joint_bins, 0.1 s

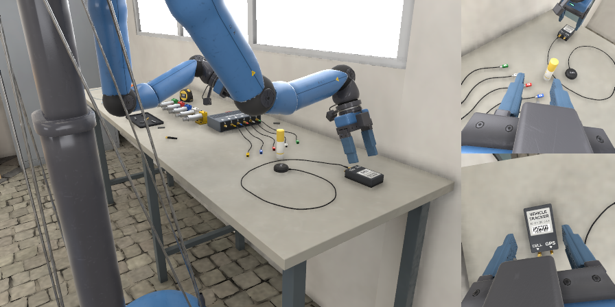R joints -8 26 69 -25 -96 90, 599 -240 71, 3 -41 -91, -100 -9 0, 74. L joints 16 -9 116 55 -83 -65, 474 140 170, 50 -70 -50, -82 -58 0, 44. Torso joints 745. Base. Camera -197 -911 477, 45 81 -37, 86 -50 -4

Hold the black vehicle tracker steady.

130 127 124 128 134 128 201 128 128 128 128 128 128 118 128 128 128 128
